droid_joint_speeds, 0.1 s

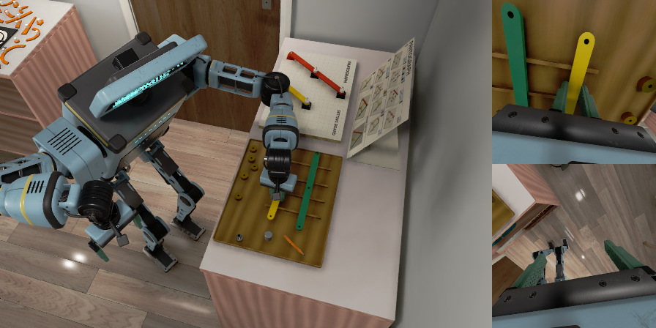R joints 19 125 30 118 127 -86 40, 394 -338 236, 0 0 -100, 0 -100 0, 110. L joints 116 27 -85 85 -95 91 -14, 574 136 26, 0 0 -100, -95 -32 0, 22. Torso joints 345. Base. Camera 994 -493 1239, -39 45 -80, 78 62 -4

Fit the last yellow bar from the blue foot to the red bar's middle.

[0.00, 0.01, 0.00, 0.00, 0.00, 0.00, 0.00, 0.00, 0.20, 0.07, 0.12, 0.09, 0.17, 0.22, -0.07, 0.86, 0.000, 0.000, 0.000, 0.00]
